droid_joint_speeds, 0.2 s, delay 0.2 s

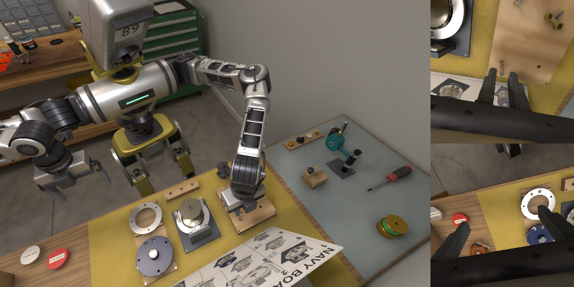R joints 132 74 -108 142 -65 95 -103, 256 -248 187, 0 0 -100, 17 99 0, 110. L joints 101 19 -109 72 105 -79 40, 531 98 90, 0 0 -100, 17 99 0, 20. Torso joints 412. Base. Camera 719 -96 692, -56 35 -75, 57 82 -5

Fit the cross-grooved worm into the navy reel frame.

[0.00, 0.01, 0.00, 0.00, -0.01, 0.00, 0.00, 0.00, -0.08, -0.01, -0.01, -0.02, -0.05, 0.06, 0.01, 0.82, 0.002, 0.000, 0.000, 0.00]
